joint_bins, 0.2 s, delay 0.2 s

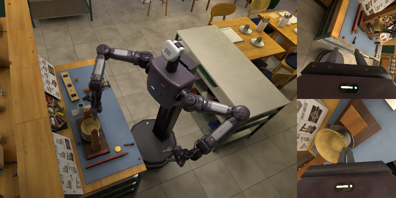R joints 91 49 -98 102 -67 -6 16, 533 -174 169, 23 17 -96, -78 -55 -29, 4. L joints 67 126 -92 131 -33 31 -69, 311 349 210, 42 -58 -69, 0 -77 64, 52. Torso joints 737. Base. Camera 867 584 1490, -46 -41 -79, -77 62 13

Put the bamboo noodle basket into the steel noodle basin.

124 129 126 129 133 123 125 0 128 128 128 128 128 128 128 120 128 128 128 128
